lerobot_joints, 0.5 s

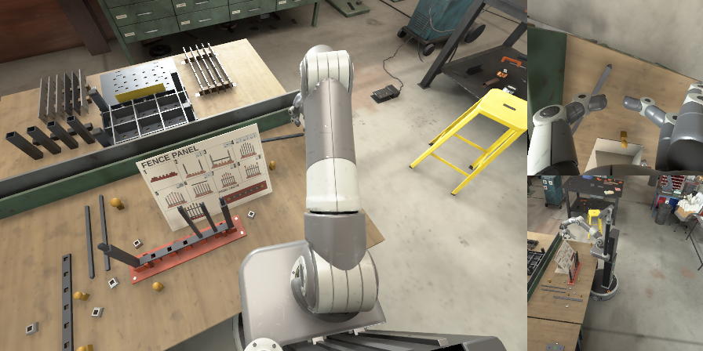R joints 8 61 -9 67 -7 65 113, 720 -157 85, -5 3 -100, -87 -49 3, 24, tips 0 -25 158, 30 122 159, 0 23 160, -30 125 157. Torso joints 793. Base. Head -10 58. Camera 8 145 888, 52 -9 -85, -17 -98 0
{"j1.pos": 8.5, "j2.pos": 61.5, "j3.pos": -9.4, "j4.pos": 66.7, "j5.pos": -6.7, "j6.pos": 65.2, "j7.pos": 113.1, "grip.pos": 16, "thumb_x.pos": 0.0, "thumb_y.pos": -24.9, "thumb_z.pos": 157.5, "index_x.pos": 30.3, "index_y.pos": 122.3, "index_z.pos": 159.2, "middle_x.pos": 0.0, "middle_y.pos": 22.5, "middle_z.pos": 159.7, "ring_x.pos": -30.3, "ring_y.pos": 124.5, "ring_z.pos": 157.2, "t1.pos": 792.9, "forward.pos": 0.0, "left.pos": 0.0, "turn_left.pos": 0.0, "pan.pos": -10.1, "tilt.pos": 58.1}

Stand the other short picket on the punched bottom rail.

{"j1.pos": 5.5, "j2.pos": 69.2, "j3.pos": -16.0, "j4.pos": 57.6, "j5.pos": -1.4, "j6.pos": 68.0, "j7.pos": 135.8, "grip.pos": 16, "thumb_x.pos": 0.0, "thumb_y.pos": -24.5, "thumb_z.pos": 157.3, "index_x.pos": 30.3, "index_y.pos": 125.3, "index_z.pos": 156.3, "middle_x.pos": 0.0, "middle_y.pos": 23.0, "middle_z.pos": 159.6, "ring_x.pos": -30.3, "ring_y.pos": 124.7, "ring_z.pos": 157.3, "t1.pos": 792.9, "forward.pos": 0.1, "left.pos": 0.0, "turn_left.pos": 0.0, "pan.pos": -10.1, "tilt.pos": 58.1}
